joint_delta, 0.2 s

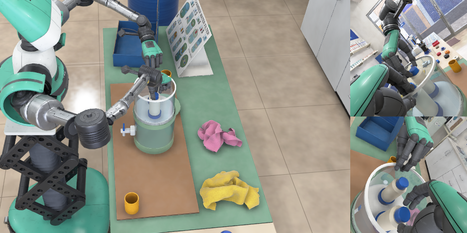R joints 114 44 -107 108 106 -46 -5, 460 -32 329, 2 0 -100, 42 91 1, 34, tips 15 22 124, 24 71 126, 6 71 126, -10 40 64, -21 39 59. L joints 92 67 -94 110 144 -41 -66, 444 91 327, 8 -47 -88, -16 87 -47, 0, tips 15 -41 123, 24 -52 126, 7 -53 125, -10 -43 56, -22 -42 51. Torso joints 320. Base. Camera 347 -1291 1536, 11 68 -72, 99 -10 5

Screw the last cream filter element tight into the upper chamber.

R375462633376640342131500t500500500i500500500m499501500r500500502l501500500 L497501503499506499494500t504465480i494521489m498521486r500500500l501501501 B500500500
